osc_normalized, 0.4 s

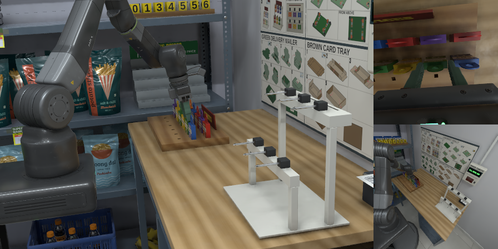R 516 332 91, 17 0 -98, 0 -100 0, 48. Base. Camera 200 -1248 504, 19 95 -27, 98 -21 -6

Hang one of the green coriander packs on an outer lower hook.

[-0.001, 0.002, 0.001, -0.004, 0.003, 0.000, 0.85, 0.000, 0.000, 0.000]
